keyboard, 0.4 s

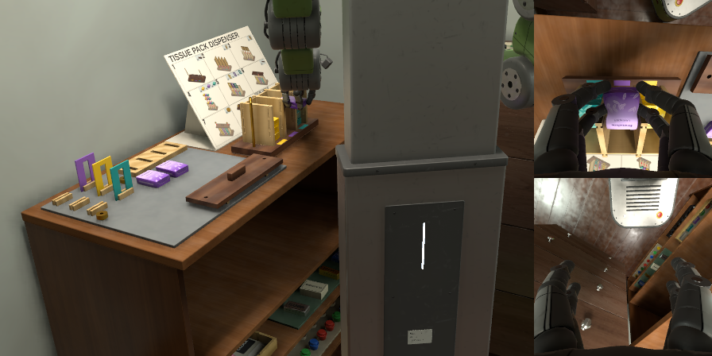R 370 523 1437, 0 100 0, -100 0 -2, 126, tips 18 -74 147, 18 74 147, -18 74 147, -18 -74 147. L 53 547 1730, -9 100 4, -51 -1 -86, 33, tips 18 25 146, 18 -24 146, -18 -26 147, -18 25 147. Base. Camera 672, -3 41 91, 100 7 0

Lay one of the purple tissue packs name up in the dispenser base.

L> a1 f64 w1 x1
